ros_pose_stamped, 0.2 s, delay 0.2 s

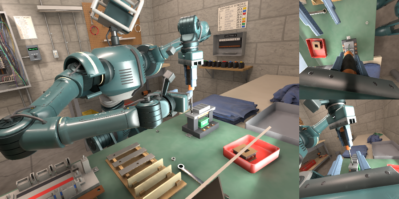R 398 -74 221, -4 100 -5, 100 4 0, 44. L 386 27 232, 1 1 -100, -78 63 0, 33. Base. Camera 643 -582 401, -58 75 -33, 81 58 -10
right_pose: {position: {x: 0.3977, y: -0.0738, z: 0.2206}, orientation: {x: -0.504, y: -0.522, z: -0.477, w: 0.496}}
right_gripper: {position: 0.0443}
left_pose: {position: {x: 0.3863, y: 0.0271, z: 0.2317}, orientation: {x: -0.430, y: 0.903, z: 0.002, w: 0.009}}
left_gripper: {position: 0.0327}
base: {forward: 0.0000, left: 0.0000, turn_left: 0.000}

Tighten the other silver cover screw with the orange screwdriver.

right_pose: {position: {x: 0.3980, y: -0.0738, z: 0.2202}, orientation: {x: -0.504, y: -0.522, z: -0.477, w: 0.496}}
left_pose: {position: {x: 0.3893, y: 0.0292, z: 0.2267}, orientation: {x: 0.024, y: 1.000, z: -0.001, w: -0.001}}
left_gripper: {position: 0.0000}
base: {forward: -0.0001, left: -0.0001, turn_left: 0.000}
